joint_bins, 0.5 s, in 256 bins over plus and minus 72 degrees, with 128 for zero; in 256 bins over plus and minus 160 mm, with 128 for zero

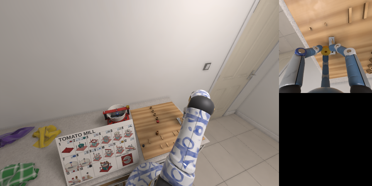R joints 51 46 2 75 -1 59 -93, 426 -429 963, 1 1 -100, 72 69 2, 21, tips 0 -18 146, 17 9 146, -16 9 145. Torso joints 579. Base. Camera 24 125 1622, 78 -24 -57, -30 -96 0

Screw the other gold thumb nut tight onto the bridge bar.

113 105 138 156 122 123 121 10 128 128 128 129 129 129 128 129 129 128 128 128 128
